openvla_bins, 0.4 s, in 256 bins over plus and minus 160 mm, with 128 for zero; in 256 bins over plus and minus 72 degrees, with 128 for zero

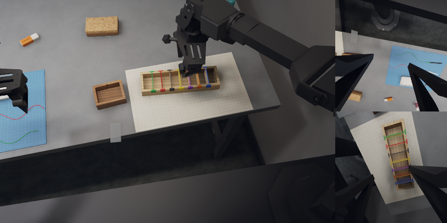R 43 -126 753, -10 46 88, -12 -89 45, 66. L -347 -4 619, 4 46 88, -99 13 -2, 66. Camera 767, 0 -43 -90

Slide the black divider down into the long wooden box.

129 129 128 128 128 128 254 128 128 128 128 128 128 255
